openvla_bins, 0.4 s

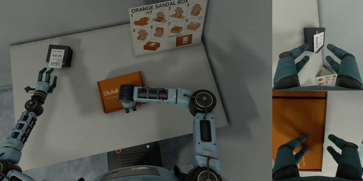R -41 61 1024, 0 22 98, 28 94 -21, 55, tips 18 -36 131, 19 35 131, -19 35 131, -19 -36 131. L -470 -90 1051, 7 -79 61, 3 -61 -79, 46, tips 19 31 131, 19 -31 131, -19 -31 131, -19 31 131. Base. Camera 1118, 0 -22 -98

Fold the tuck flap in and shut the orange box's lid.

129 125 121 128 128 128 127 129 128 128 128 128 128 128 128 128 128 127 128 129 124 135 128 128 128 91 128 124 128 128 132 128 128 132 128 128 124 128 128 128 128
